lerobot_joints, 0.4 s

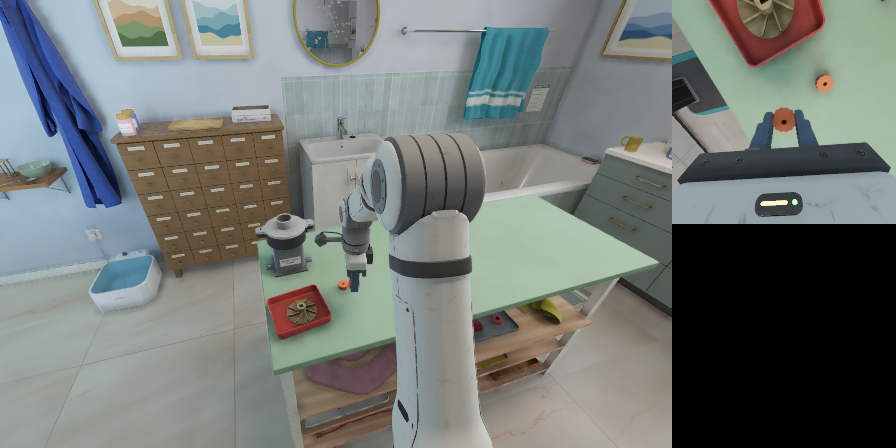R joints 4 24 107 0 49 -84, 558 -37 921, -1 0 -100, 98 -17 -1, 29. Torso joints 443. Camera 10 131 1494, 81 -17 -55, -21 -98 0
{"j1.pos": 4.1, "j2.pos": 24.3, "j3.pos": 107.4, "j4.pos": -0.4, "j5.pos": 48.8, "j6.pos": -83.8, "grip.pos": 26, "t1.pos": 443.1}

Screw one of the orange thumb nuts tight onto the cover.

{"j1.pos": 4.1, "j2.pos": 24.9, "j3.pos": 107.6, "j4.pos": -0.4, "j5.pos": 47.9, "j6.pos": -83.8, "grip.pos": 0, "t1.pos": 485.6}
